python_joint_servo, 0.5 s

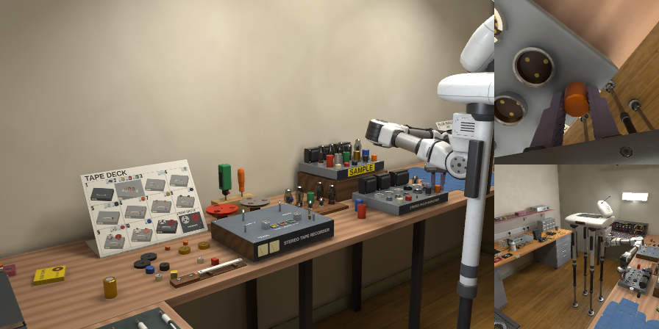R joints -9 102 96 113 -99 -80 -60, 547 -336 75, 0 0 -100, -68 -73 0, 26. Torso joints 604. Base. Camera -560 1444 610, 81 -55 -21, -57 -82 -3
arm.servo_j([-0.153, 1.786, 1.674, 1.979, -1.728, -1.391, -1.056])
arm.gripper.move(0.026)
torso.move(0.604)
base.move(0.000, 0.000, 0.000)

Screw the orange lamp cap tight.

arm.servo_j([-0.158, 1.729, 1.638, 1.975, -1.692, -1.446, 0.025])
arm.gripper.move(0.020)
